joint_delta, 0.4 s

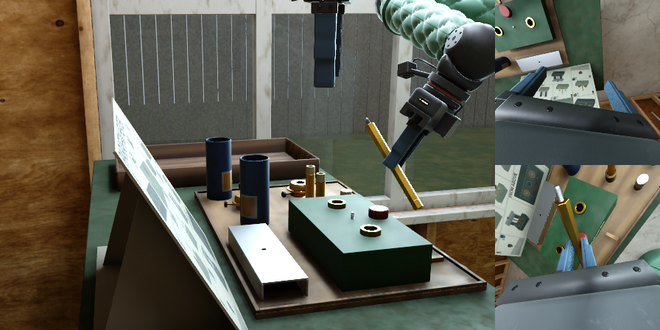R joints 100 2 -98 108 -115 87 135, 636 274 162, 53 4 -85, -37 -89 -27, 15. L joints 128 69 -116 97 104 -98 26, 730 560 332, 0 0 -100, 0 100 0, 110. Torso joints 613. Camera 690 1215 388, 19 -95 -24, -98 -20 -1

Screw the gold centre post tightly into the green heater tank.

R595453388514296484381491 L500499500500500500500500
